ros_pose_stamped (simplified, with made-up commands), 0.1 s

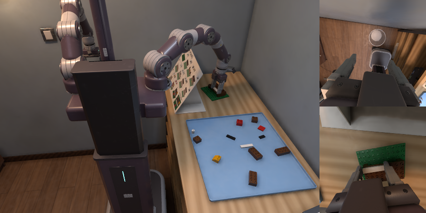R 360 -563 51, -4 11 -99, 95 32 -1, 63. L 477 226 197, 0 0 -100, 0 -100 0, 94. Base. Camera -866 -194 886, 79 0 -62, -2 -100 -4
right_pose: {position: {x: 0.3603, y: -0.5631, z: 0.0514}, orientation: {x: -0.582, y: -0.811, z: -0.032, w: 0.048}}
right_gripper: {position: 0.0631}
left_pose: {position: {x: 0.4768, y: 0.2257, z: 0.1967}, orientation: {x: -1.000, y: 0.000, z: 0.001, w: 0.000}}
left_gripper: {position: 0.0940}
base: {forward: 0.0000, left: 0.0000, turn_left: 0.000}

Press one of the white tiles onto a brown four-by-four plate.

right_pose: {position: {x: 0.3594, y: -0.5613, z: 0.0419}, orientation: {x: -0.583, y: -0.810, z: -0.034, w: 0.050}}
right_gripper: {position: 0.0530}
left_pose: {position: {x: 0.4768, y: 0.2262, z: 0.1964}, orientation: {x: -1.000, y: 0.000, z: 0.001, w: 0.000}}
